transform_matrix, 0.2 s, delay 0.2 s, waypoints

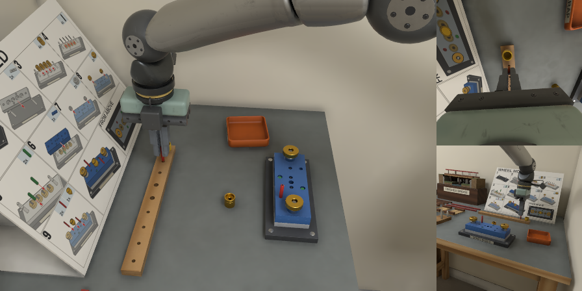R 704 -232 48, 0 0 -100, -100 0 0, 5. Base. Camera 546 321 532, 7 -76 -64, -100 -9 0
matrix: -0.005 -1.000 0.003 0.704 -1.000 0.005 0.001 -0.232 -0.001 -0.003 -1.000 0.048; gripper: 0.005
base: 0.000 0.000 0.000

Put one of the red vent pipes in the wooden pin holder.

matrix: -0.004 -1.000 -0.003 0.704 -1.000 0.004 -0.001 -0.232 0.001 0.003 -1.000 0.038; gripper: 0.000
